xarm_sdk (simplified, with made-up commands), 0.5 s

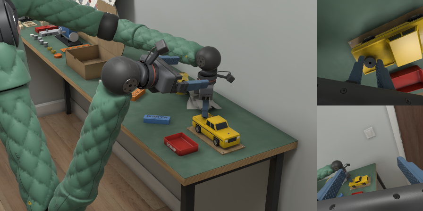R 536 -464 442, 92 33 -20, 29 -93 -21, 110. L 792 -10 78, -1 1 -100, -44 -90 0, 25. Base. Camera 71 -1605 935, 29 85 -43, 95 -32 0
right.set_servo_cartesian([536.1, -464.3, 441.7, -133.6, -73.2, -28.0])
right.set_gripper_position(850)
left.set_servo_cartesian([792.1, -10.4, 78.3, 180.0, 0.8, -26.0])
left.set_gripper_position(197)
base.move(0.0, 0.0, 0.0)

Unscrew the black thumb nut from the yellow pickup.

right.set_servo_cartesian([536.7, -464.6, 441.5, -133.9, -73.2, -27.8])
left.set_servo_cartesian([796.7, -12.2, 81.9, 180.0, 0.0, -34.3])
left.set_gripper_position(257)
base.move(0.2, -0.1, 0.0)
